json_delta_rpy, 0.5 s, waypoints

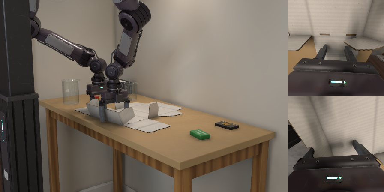R 307 0 15, 0 1 -100, 100 -4 0, 110. L 333 187 15, 0 1 -100, -100 -9 0, 57. Base. Camera -512 -1349 450, 57 79 -21, 81 -59 0

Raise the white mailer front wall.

{"right": {"position": {"x": -9.9, "y": -8.9, "z": 0.6}, "rotation": {"roll": -0.7, "pitch": 1.7, "yaw": -2.5}}, "left": {"position": {"x": 0.5, "y": -10.4, "z": -9.6}, "rotation": {"roll": -0.3, "pitch": 0.0, "yaw": -2.9}}, "base": {"forward": 0.0, "left": -0.1, "turn_left": 0.0}}
